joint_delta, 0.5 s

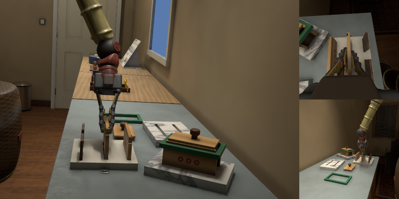R joints 10 17 31 104 -62 37 132, 522 -237 102, 2 -54 -84, -100 -3 -1, 10. Torso joints 281. Camera 501 -1336 439, 13 97 -21, 99 -12 8

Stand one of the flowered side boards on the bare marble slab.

R442485421476639595370490
